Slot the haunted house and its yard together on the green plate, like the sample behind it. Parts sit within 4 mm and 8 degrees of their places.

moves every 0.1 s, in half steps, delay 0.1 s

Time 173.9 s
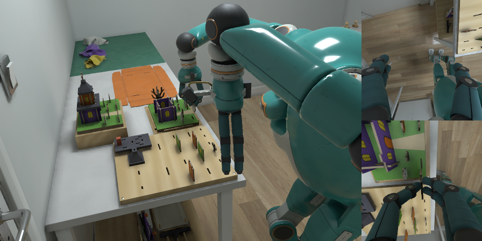C529 R502638537504600500597496524000t500491645i512508647m488508646e547577595 L516589388499600501502499600126t500575645i512426647m488426647e558557331

R496536527
R499526511502500499500
R498516504
R500508500
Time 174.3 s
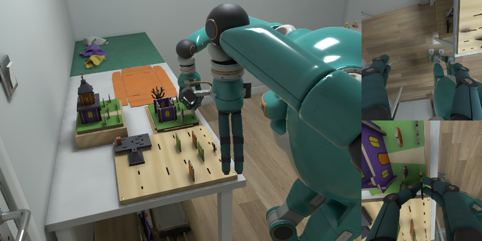C529 R501645544505600501597495524000t500491645i512508647m488508646e550578597 L516589388499600501502499600126t500575645i512426647m488426647e558557331

hold
hold
R500500500
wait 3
R500502500
R500504500500500503500
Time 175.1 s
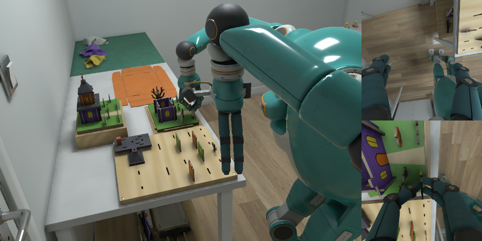C529 R501646544505600501597495524000t500491645i512508647m488508646e550578597 L516589388499600501502499600126t500575645i512426647m488426647e558557331

R500506500
R500506500500500503500
R500506500
R500504500
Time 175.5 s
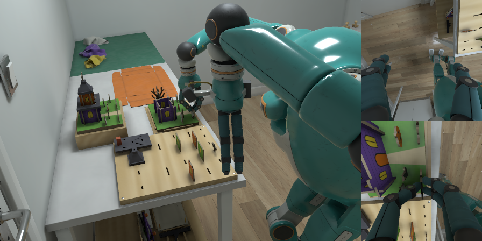C529 R501647544503600501597497524000t500491645i512508647m488508646e551578597 L516589388499600501502499600126t500575645i512426647m488426647e558557331

R500504500
R500506500
R500508500
R500508500
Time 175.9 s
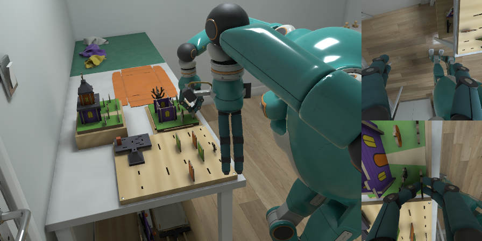C529 R501648544503600501597497524000t500491645i512508647m488508646e551579597 L516589388499600501502499600126t500575645i512426647m488426647e558557331

R500506500
R500504500
hold
R500502500
